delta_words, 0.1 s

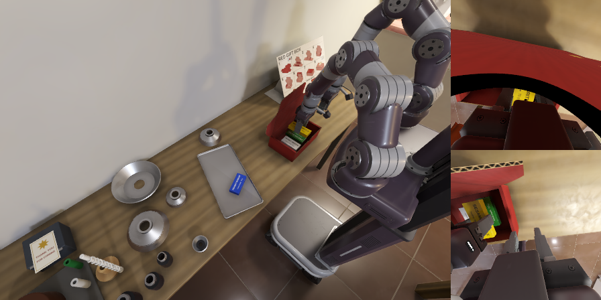R 482 695 791, 0 100 0, 71 0 70, 36. L 375 762 726, 0 100 -2, 71 2 70, 44. Base. Camera 844, -1 79 61, 100 1 0

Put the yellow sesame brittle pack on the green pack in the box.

R right 0 L right 2 down 31 away 2 tipaway 1 close 5 B500500500
